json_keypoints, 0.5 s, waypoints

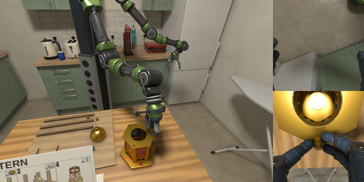R 548 -565 1022, -1 1 -100, -55 83 2, 14, tips 0 -17 146, 12 14 147, -12 14 147. L 567 399 953, 0 0 -100, -100 0 0, 126, tips 0 75 145, 12 -74 147, -12 -74 147. Base. Camera 601 -964 1484, -26 80 -54, 95 31 1
{"right": {"points": [549.2, -566.9, 1141.7, 557.1, -579.4, 1021.5, 538.4, -551.4, 1022.0], "thumb": [0.0, -17.0, 145.8], "index": [11.5, 13.6, 146.7], "middle": [-11.5, 13.8, 146.6]}, "left": {"points": [567.4, 398.9, 1073.2, 494.2, 399.1, 953.3, 640.3, 398.9, 953.1], "thumb": [0.0, 75.2, 145.4], "index": [11.5, -74.1, 146.5], "middle": [-11.5, -74.1, 146.5]}, "base": [0.0, 0.0, 0.000]}

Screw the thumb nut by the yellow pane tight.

{"right": {"points": [547.6, -566.9, 1141.0, 547.7, -576.4, 1020.9, 547.0, -556.4, 1021.1], "thumb": [0.0, -9.9, 142.4], "index": [11.5, 8.9, 144.4], "middle": [-11.5, 9.6, 144.6]}, "left": {"points": [568.0, 398.7, 1073.0, 494.8, 399.1, 953.1, 640.9, 398.9, 952.9]}, "base": [-0.1, 0.0, 0.001]}
